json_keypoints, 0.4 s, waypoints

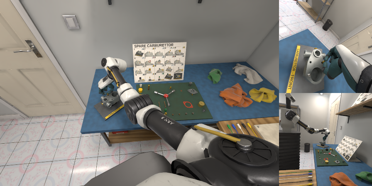R 609 -62 100, 0 0 -100, 16 99 0, 0, tips 17 36 107, 19 54 108, 7 43 70, -10 40 62, -21 39 57. Base. Head -26 49. Camera 70 -37 694, 58 -28 -76, -43 -90 0
{"arm": {"points": [608.3, -62.3, 220.4, 607.1, -72.0, 100.4, 610.4, -52.3, 100.4], "thumb": [17.1, 36.4, 106.7], "index": [18.7, 54.3, 108.5], "middle": [6.8, 43.5, 70.3], "ring": [-9.7, 40.4, 62.4], "little": [-21.2, 39.2, 56.9]}, "base": [0.0, 0.0, 0.000], "head": [-0.448, 0.851]}

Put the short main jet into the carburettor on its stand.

{"arm": {"points": [608.6, -61.9, 217.8, 607.5, -71.8, 97.8, 610.8, -52.0, 97.8], "thumb": [17.2, 39.0, 105.6], "index": [18.8, 52.9, 107.1], "middle": [6.5, 43.5, 71.3], "ring": [-9.9, 40.7, 63.5], "little": [-20.7, 39.2, 57.2]}, "base": [-0.2, 0.4, 0.001], "head": [-0.446, 0.851]}
